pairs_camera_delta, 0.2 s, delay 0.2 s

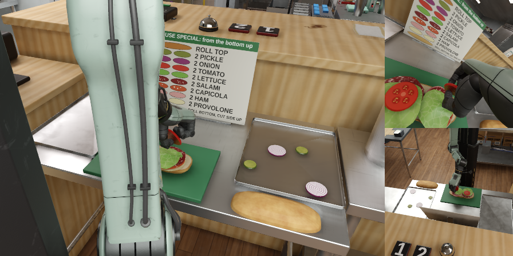R -51 44 905, 2 80 60, 61 -48 63, 0, tips 22 40 129, 25 63 131, 8 53 85, -13 48 75. Base. Camera 609, 4 -84 -54

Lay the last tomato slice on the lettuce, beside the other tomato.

position x=-5 y=+19 z=+7 rotation rx=-0.1 ry=-0.3 rz=+0.3 thumb thumb_x=+0 thumb_y=+2 thumb_z=-1 index index_x=+0 index_y=-2 index_z=-1 middle middle_x=+0 middle_y=+0 middle_z=+0 ring ring_x=+0 ring_y=+0 ring_z=+0 | base forward=+0 left=+0 turn_left=+0.0
